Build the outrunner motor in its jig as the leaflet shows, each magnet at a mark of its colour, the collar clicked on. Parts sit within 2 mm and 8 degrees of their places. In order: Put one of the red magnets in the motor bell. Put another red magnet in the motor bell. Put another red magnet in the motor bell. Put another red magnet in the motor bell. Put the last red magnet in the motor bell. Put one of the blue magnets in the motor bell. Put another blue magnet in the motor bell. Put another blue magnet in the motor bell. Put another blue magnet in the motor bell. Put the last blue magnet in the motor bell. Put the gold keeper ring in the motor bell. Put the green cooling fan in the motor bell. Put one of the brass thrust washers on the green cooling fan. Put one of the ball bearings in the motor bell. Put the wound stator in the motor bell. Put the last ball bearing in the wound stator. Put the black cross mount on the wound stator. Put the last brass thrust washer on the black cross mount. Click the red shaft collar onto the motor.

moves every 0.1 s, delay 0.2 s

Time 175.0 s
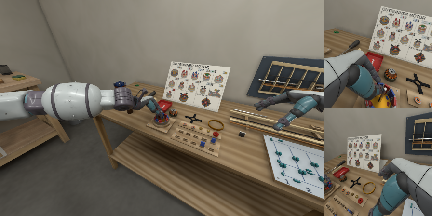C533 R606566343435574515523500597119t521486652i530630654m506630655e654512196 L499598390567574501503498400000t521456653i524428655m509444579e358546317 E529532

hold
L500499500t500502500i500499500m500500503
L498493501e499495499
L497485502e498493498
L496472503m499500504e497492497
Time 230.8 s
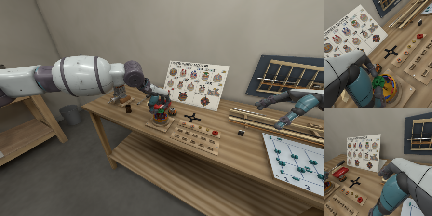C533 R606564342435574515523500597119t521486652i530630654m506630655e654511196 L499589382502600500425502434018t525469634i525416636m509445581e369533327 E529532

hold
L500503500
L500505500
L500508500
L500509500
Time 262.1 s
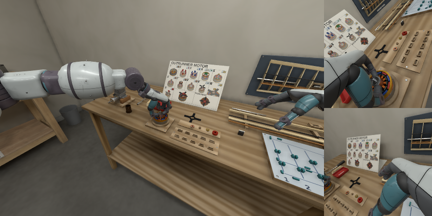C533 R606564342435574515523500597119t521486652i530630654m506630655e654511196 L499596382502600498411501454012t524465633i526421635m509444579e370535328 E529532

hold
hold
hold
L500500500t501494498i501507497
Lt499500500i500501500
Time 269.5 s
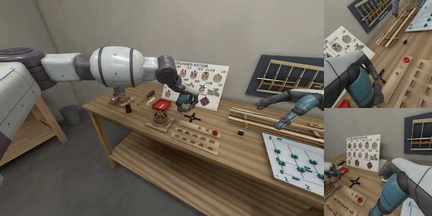C533 R606564342435574515523500597119t521486652i530630654m506630655e654511196 L531583375502600502415503447005t524461634i527427636m509444580e393525342 E529532

L451500512e465508477
L457502510e471505479
L471506507
L484510504
L494508502
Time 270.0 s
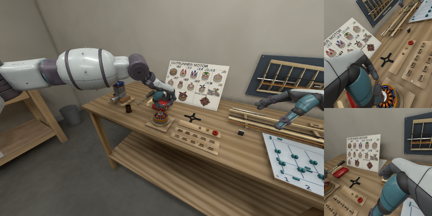C533 R606564342435574515523500597119t521486652i530630654m506630655e654511196 L503582382502600503415503447005t524461634i527427636m509444580e372529329 E529532

hold
hold
hold
L500501501496500499500
L500503501493500498500
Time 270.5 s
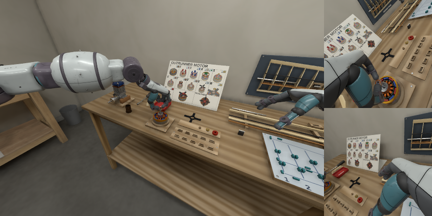C533 R606564342435574515523500597119t521486652i530630654m506630655e654511196 L499585383501600502415502447005t524461634i527427636m509444580e369531327 E529532

L500505501495500498500
L500505500
L500504500
L500504500
L500504500
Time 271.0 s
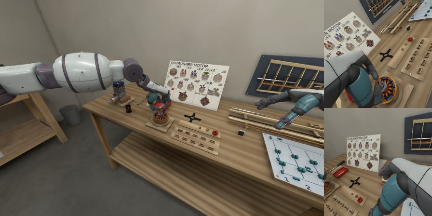C533 R606564342435574515523500597119t521486652i530630654m506630655e654511196 L499587383504600496415501447005t524461634i527427636m509444580e369532327 E529532

L500504500
hold
hold
hold
L500502500
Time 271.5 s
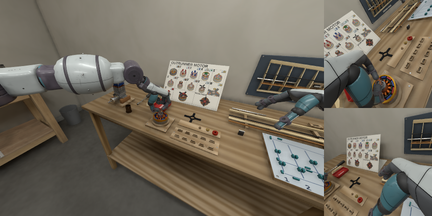C533 R606564342435574515523500597119t521486652i530630654m506630655e654511196 L499589383504600496415501447005t524461634i527427636m509444580e369532328 E529532

L500505500
L500507500
L500508500500501500500
L500507500500503500500
L500505500500504500500
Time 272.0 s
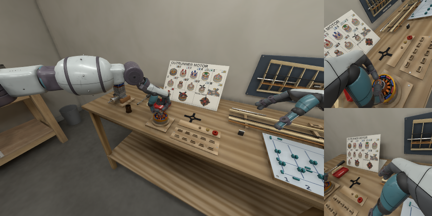C533 R606564342435574515523500597119t521486652i530630654m506630655e654511196 L499590383504600496415501447005t524461634i527427636m509444580e369533328 E529532

L500503500500498500500
L500501500500492500500
L500501500500495500500
L500501500500502500500
hold
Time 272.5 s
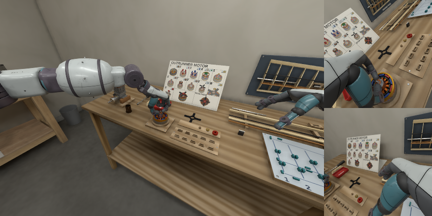C533 R606564342435574515523500597119t521486652i530630654m506630655e654511196 L499593383504600496416501445005t524461634i527427636m509444580e369534328 E529532

L500500500500502500500
hold
hold
Lt501493497i501507497m500500499
Lt500498499i500503499
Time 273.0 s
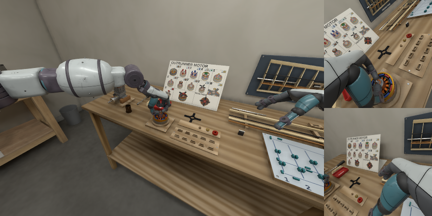C533 R606564342435574515523500597119t521486652i530630654m506630655e654511196 L499593383504600496415501448005t524461634i527427636m509444580e369534328 E529532

Lt500501500i500499500m500500501
Lm500500501
Lt500502500i500498500
Lt500503500i499496500m500501503
Lt500505500i499493500m500501507
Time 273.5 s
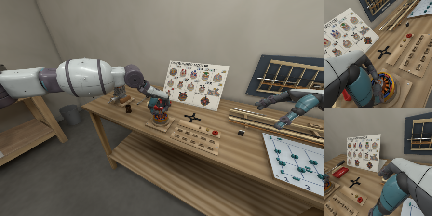C533 R606564342435574515523500597119t521486652i530630654m506630655e654511196 L499593383504600496415501447006t524461634i527426636m509444580e369534328 E529532

Lt500503499m500502509
Lt500501499i500497499m500500508
Lt500499500m500500506
hold
Lm500500502
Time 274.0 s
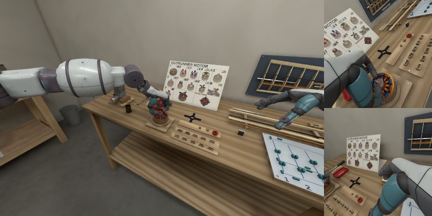C533 R606564342435574515523500597119t521486652i530630654m506630655e654511196 L499593383504600496415501447012t524465633i526419635m509446590e369534328 E529532

hold
hold
L500490500t500504500i499496500m500500501
L502480501t500507500i499492500e501492501
L509472502t501510501i499491500e508487504
L519470504500501500500t500507500
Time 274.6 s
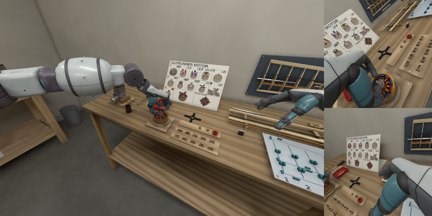C533 R606564342435574515523500597119t521486652i530630654m506630655e654511196 L499590383504600496415501447014t524466633i526418635m509446593e369534328 E529532

L532481507501504500500
L545493510502506500500
L549501511502507501500e543490526
L550501512502508500500
L550500511503508500500
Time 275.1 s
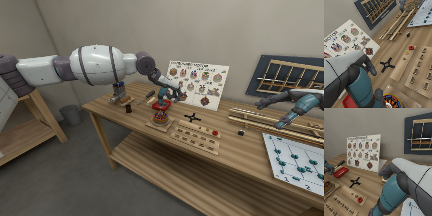C533 R606564342435574515523500597119t521486652i530630654m506630655e654511196 L515580386503600497412501453026t524474633i525410635m509446593e381528335 E529532

L548502510503508500500
L546506510502507500500e543499518
L542514510502505500500e540500514
L532525507502503499500
L519536504
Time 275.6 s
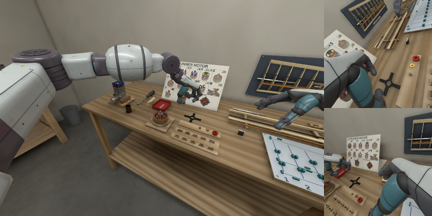C533 R606564342435574515523500597119t521486652i530630654m506630655e654511196 L541582392502600500406501466026t524474633i525410635m509446593e405526347 E529532

L507540502
L500538501e502514502
L499530500e501508501
L500520499
L500509499
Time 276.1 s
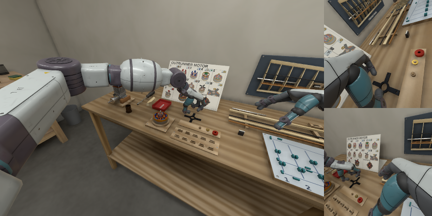C533 R606564342435574515523500597119t521486652i530630654m506630655e654511196 L548601394502600501405502468026t524474633i525410635m509446593e415532351 E529532

hold
hold
L500501500
hold
L500500500
L500502500
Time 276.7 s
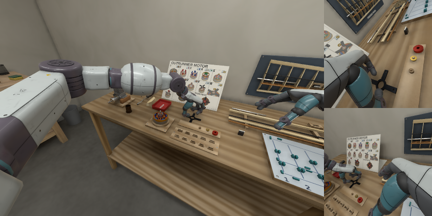C533 R606564342435574515523500597119t521486652i530630654m506630655e654511196 L549605394503600501405503468026t524474633i525410635m509446593e415534351 E529532

L500508501
L500512501
L500511501
L500507501
L500503500
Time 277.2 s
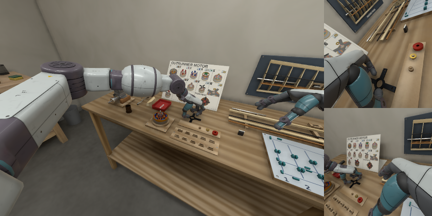C533 R606564342435574515523500597119t521486652i530630654m506630655e654511196 L548608394503600501405503468026t524474633i525410635m509446593e415536351 E529532

hold
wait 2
Lt500496500i500503500
Lt500495500i500505500
hold
Lt500497500i500505500
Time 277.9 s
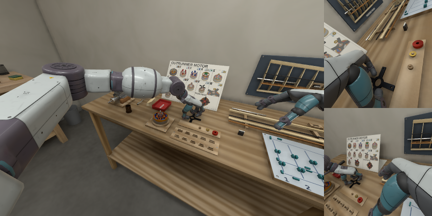C533 R606564342435574515523500597119t521486652i530630654m506630655e654511196 L549610394503600501405503468024t524473633i525411635m509446593e416537351 E529532

Lt500498500i500505500
Lt500498500i500505500
Lt500498500i500505500
Lt500501499i500501499
Lt501498499i501503499m500500498
Li500502499m500500496
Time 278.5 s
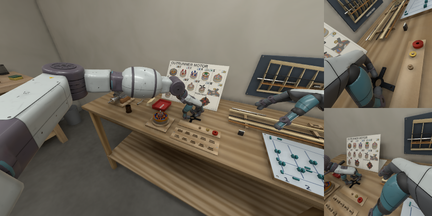C533 R606564342435574515523500597119t521486652i530630654m506630655e654511196 L549609394503600501405503468016t524468634i526419635m509446593e416537351 E529532

Lt500496499i500503499
L500500500t500496499i501505499m500500496
Lt500495498i501506498m500500496
L500499500i501507498m500500496
L500499500t500494497m500500496
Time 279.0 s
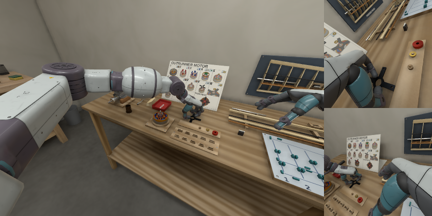C533 R606564342435574515523500597119t521486652i530630654m506630655e654511196 L548609394503600501405503468015t524468634i526419635m509446589e416537351 E529532

L500498500
L500492500t500493497i501509496m500500497
L500484500t500493497m500499497
L500473500e499487499
L500461500t501492497i502510496m500499497e498480498
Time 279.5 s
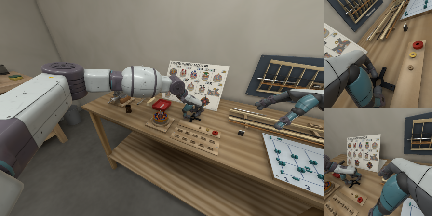C533 R606564342435574515523500597119t521486652i530630654m506630655e654511196 L548608394503600501405503468015t524467633i526418636m509446583e415536351 E529532

L494455499
L483456496500501501500
L469466493
L458480490e461494486
L451492489e455500483
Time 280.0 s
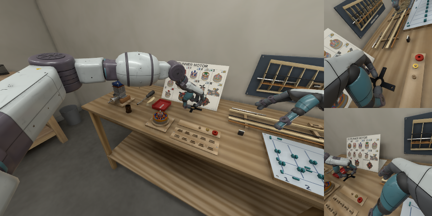C533 R606564342435574515523500597119t521486652i530630654m506630655e654511196 L545588394502600502405503468015t524467634i526419636m509444580e411528349 E529532

L450498488e454505480
L449501488e455507477
L450500488499501500500e456507476
L452501488e459508475
L456501489e464507476
